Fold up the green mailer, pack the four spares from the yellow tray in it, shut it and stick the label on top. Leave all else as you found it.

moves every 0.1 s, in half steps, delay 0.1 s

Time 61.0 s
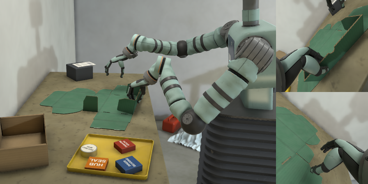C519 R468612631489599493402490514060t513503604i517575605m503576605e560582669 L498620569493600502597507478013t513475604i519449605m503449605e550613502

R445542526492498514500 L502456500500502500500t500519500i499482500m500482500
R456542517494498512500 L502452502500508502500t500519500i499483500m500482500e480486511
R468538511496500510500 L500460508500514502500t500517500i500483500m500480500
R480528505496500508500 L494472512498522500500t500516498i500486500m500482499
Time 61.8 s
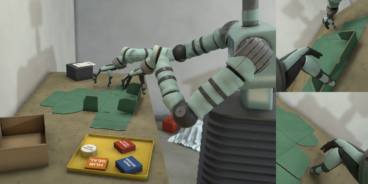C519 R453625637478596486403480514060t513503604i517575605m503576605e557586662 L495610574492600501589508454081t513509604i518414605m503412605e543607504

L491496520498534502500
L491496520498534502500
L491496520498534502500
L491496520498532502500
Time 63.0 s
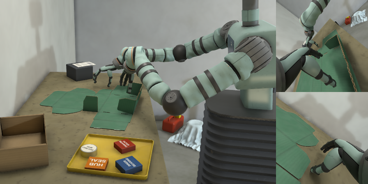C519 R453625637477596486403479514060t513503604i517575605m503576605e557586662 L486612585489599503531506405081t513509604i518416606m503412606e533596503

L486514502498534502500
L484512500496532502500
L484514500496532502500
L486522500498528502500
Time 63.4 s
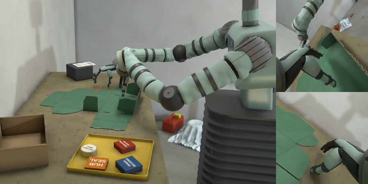C519 R453625637477596486403479514060t513503604i517575605m503576605e557586662 L482616585489599503505504400081t513509604i518416606m503412606e531593506

L490528500498522502500
L494534498498514502500
L498538498500508502500
L502538500500504500500
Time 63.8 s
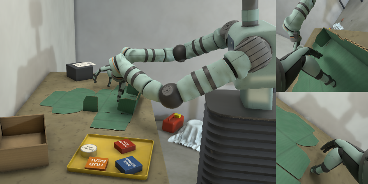C519 R453625637477596486403479514060t513503604i517575605m503576605e557586662 L479623586488599504490502400081t513509604i518416606m503412606e530592510

L502534498
L502528498
L502522498
L502524496i500496499
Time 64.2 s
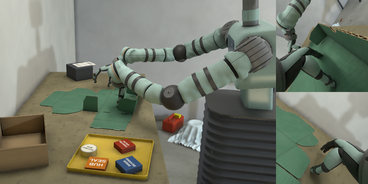C519 R454624637477596486403479514060t513503604i517575605m503576605e557586662 L480629586488599504489503401081t512510603i517416606m503413605e532594511

L500528496t501498501m501499500
Lt502498501i501495498m502499500
Lt503497501
Lm503499501
Lt503496501i501495498
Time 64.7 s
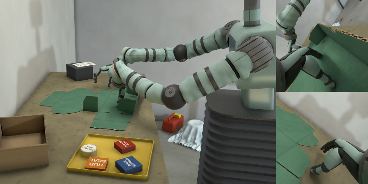C519 R454625637477596486403479514060t513503604i517575605m503576605e557586662 L480629586487599504490503401081t511511603i517415605m503413604e532594512

Lm503498501
Lt503495502i501494498
Lt504494502
hold
R496498498 Lt504494502m503498502
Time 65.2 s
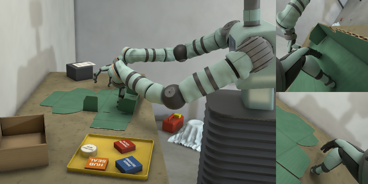C519 R454625637477596486403479514060t513503604i517575605m503576605e557586662 L480629586487599504490502401081t512511603i518410604m503413604e532594512

Lt504493502i500501500
Li500503501
Lt503495502m502499501
R500502500 Lt501492503i499505502m500502501
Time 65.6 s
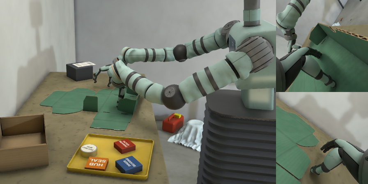C519 R453624637477596486403479514060t513503604i517575605m503576605e556586662 L479629586487599504490503401081t512510603i518411604m503413605e532594512

R498506500 Li499505502
R498508498 Lt501493502m500501501
R498508496 Lt501494502i500502501
R498508496 Lt501495502
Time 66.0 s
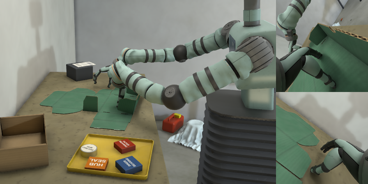C519 R454626637477596486403479514060t513503604i517575605m503576605e557587661 L480629586487599504490503401081t511511603i517413605m502413605e532594512

R496508494 Lt501496501i500501500
R496506490 Lm501500501
R496502484 Lt502494502
R498498484
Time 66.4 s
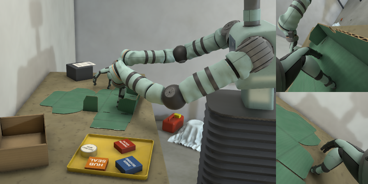C519 R453627635477596486403479514060t513503604i517575605m503576605e556587660 L480629586487599504490503401081t511512603i517415605m502414605e532594512

R498494490 Lt502494502
R498492494t503499500
Rt504499500
Rt505499500
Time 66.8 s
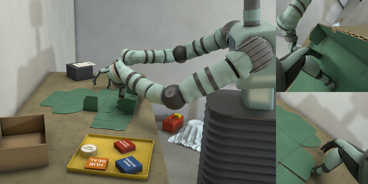C519 R453626634477596486403479513060t509503604i517575605m503576605e556587659 L480629586488599504490503401081t511512603i517415605m502414605e532594512

Rt506499501
Rt507499501
R498496494
R498488490t508499500
R496478488t509498500
R496472486t510498500
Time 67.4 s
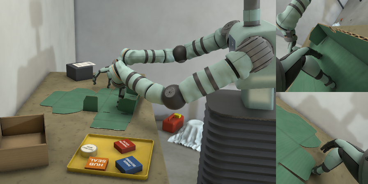C519 R453625634477596486403479513059t509504605i517575605m503576605e556587660 L480629586488599504490503401081t511512603i517415605m502414605e532594512

R495466480498500498500t511499500
R493464472498498496500t512499500
R491466464498494494500t513498500
R491470456498488494500t514499500
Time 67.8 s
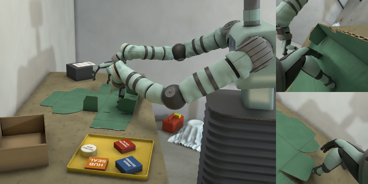C519 R453618631479597486403480512060t508503604i517575605m503576605e554584659 L480629586487599504490503401081t511512603i517415605m502414605e532594512

R489478448498482494500t515499500
R488486442498480494500
R488496438502480494500t515498500
R486508436506480494500t511498500
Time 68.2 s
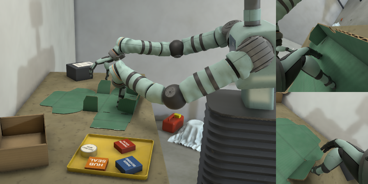C519 R451611622486597483401485499059t514504604i517575605m503576605e549579655 L480629586487599504490503401081t511512603i517415605m502414605e532594512

R488516442508482496500t504496500 Lt502494502
R490518446508482498500t502496500
R491520450508480498500t500497500 Li501500500
R493528458508480496500t498498501 Lt501494502
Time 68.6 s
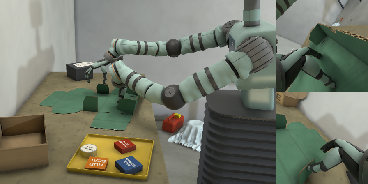C519 R449615608493599487402490482062t524501604i517575605m503576605e543576642 L480629586488599504490503401081t511511603i517415605m502414605e532594512

R495532466506482498500t496499501
R497534472506484500500t495501501
R497530480506486500500t494502500
R498526486504486502500t493502500
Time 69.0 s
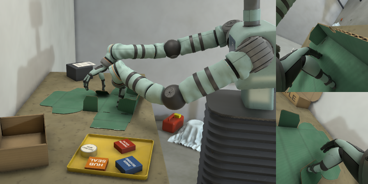C519 R448621602495599490405493469063t521500605i517575605m503576605e541576636 L480629586488599504490503401081t511511603i517415605m502414605e532594512

R500524488502490502500t492502499 Lt502495502
R500522494t493502499 Lt502496502i500499500
R498516498t495502499
Rt497502500 Lm501499501
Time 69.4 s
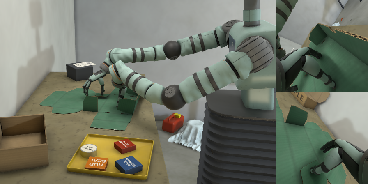C519 R448626599495600492408493463061t512502604i517575605m503576605e541577631 L480629586488599504490503401081t511511603i517414605m502414605e532594512

Lt502494502i500501501m501500501
R498506502
Lt502495502
Rt500506500i500495500m500495500
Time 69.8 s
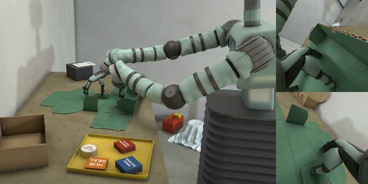C519 R448626599496600493407493463061t512502604i517575605m503576605e541576630 L480629586487599504490503401081t511511603i517413605m502413604e532594512

Rt501506500
Ri500495500m500495500 Lt502496501i501501500
Rt501507500m500496500 Lt502497501
R498506500t500506501i500498500m500499500
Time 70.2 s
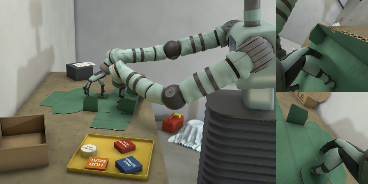C519 R449626599496600493407493463055t512503604i517570605m503571605e541576630 L480629586487599504490503401081t511511603i517413605m502413604e532594512

Rt501518499i500491499m500496499 Lm501500501
Rt502529497i500484498m501492499 Li500501501
Rt502534494i500483497m501491498
Rt500499500i500508501m500503501
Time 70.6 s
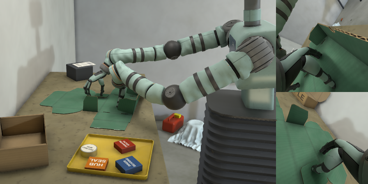C519 R449626599496600493408493462031t513517604i517558604m504564604e541576631 L480629586487599505490503401081t511511603i517412605m502413604e532594512

Rt500485502
R498502500500498502500t500477502
R500502500502494502500t500479501
R500498502504490504500t500482500
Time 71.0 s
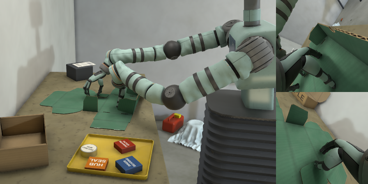C519 R448626599495600493408493461042t513514604i517568606m503569605e541576631 L480629586488599505490503401081t511511603i517413605m502413604e532594512

R500490502506484506500
R500480502508478508500
R502476504512472510500t500499501
R502474504512470512500t500502501
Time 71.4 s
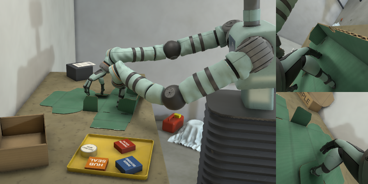C519 R448624599492600497413491451056t513500604i517569606m503569605e541576632 L480629586488599505489503401081t511511603i517413605m502413604e532594512

R502472508510472512500t500505501
R502472512510472510500t500507500
R502472512512470510500t500508500
R502470514512470512500
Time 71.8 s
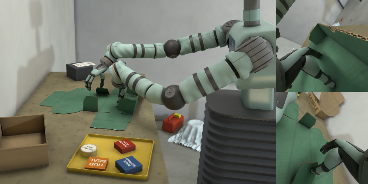C519 R449618601483598503428489432053t513503605i517569606m503569605e541575636 L480629586487599505490503401081t511511603i517413605m502413604e532594512

R502470516512470510500t500504500
R505470520512472510500e501484520 Lt502495502
R507472524510472510500e503488526
R511476526510470510500 Lt502496501
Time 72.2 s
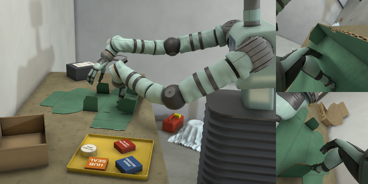C519 R449611605473596508446491416047t513509605i517569606m503569605e542573641 L480629586488599504490503401081t511512603i517413605m502413604e532594512

R515482528512470510500 Lt502494502i500502501
R519490529512472510500
R521498527510474510500 Lt502494502
R519506523508478508500 Lt502495502
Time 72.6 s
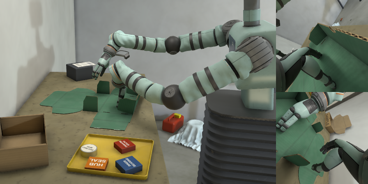C519 R453607611463593509467496406047t513509605i517569606m503569605e544573647 L480629586487599504490503401081t511511603i517413605m502413604e532594512

R515512518508482506500 Li501501500
R508516512506488504500
R502514506
R500512502500498500500
